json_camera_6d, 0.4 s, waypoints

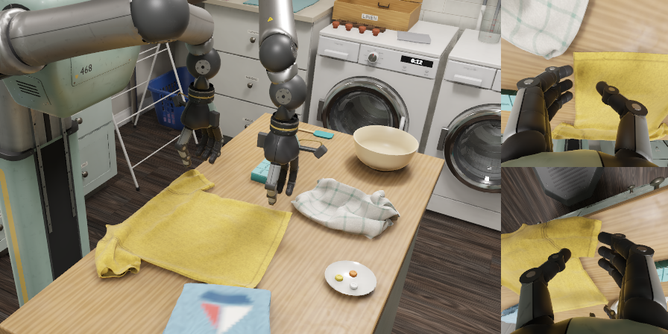R -129 -24 1307, -11 89 45, 66 -27 70, 41, tips 0 -30 145, 23 28 147, 0 28 147, -23 29 147. L 57 55 1205, -8 89 45, -33 40 -86, 35, tips 0 27 145, 23 -25 146, 0 -26 147, -23 -25 147. Base. Camera 708, 6 -86 -50
{"right": {"position": [-0.129, -0.024, 1.307], "rotation": [-0.742, -0.371, 0.559, 0.662, -0.270, 0.699], "gripper": 0.041, "thumb": [0.000, -0.030, 0.145], "index": [0.023, 0.028, 0.147], "middle": [0.000, 0.028, 0.147], "ring": [-0.023, 0.029, 0.147]}, "left": {"position": [0.057, 0.055, 1.205], "rotation": [0.939, 0.219, -0.265, -0.334, 0.397, -0.855], "gripper": 0.035, "thumb": [0.000, 0.027, 0.145], "index": [0.023, -0.025, 0.146], "middle": [0.000, -0.026, 0.147], "ring": [-0.023, -0.025, 0.147]}, "base": [0.000, 0.000, 0.000]}

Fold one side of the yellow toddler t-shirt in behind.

{"right": {"position": [-0.129, 0.016, 1.329], "rotation": [-0.742, -0.370, 0.559, 0.662, -0.270, 0.700], "gripper": 0.040, "thumb": [0.000, -0.030, 0.145], "index": [0.023, 0.028, 0.147], "middle": [0.000, 0.028, 0.147], "ring": [-0.023, 0.029, 0.147]}, "left": {"position": [0.057, 0.093, 1.228], "rotation": [0.939, 0.220, -0.265, -0.334, 0.397, -0.855], "gripper": 0.035, "thumb": [0.000, 0.027, 0.145], "index": [0.023, -0.025, 0.146], "middle": [0.000, -0.026, 0.147], "ring": [-0.023, -0.025, 0.147]}, "base": [0.000, 0.000, 0.000]}
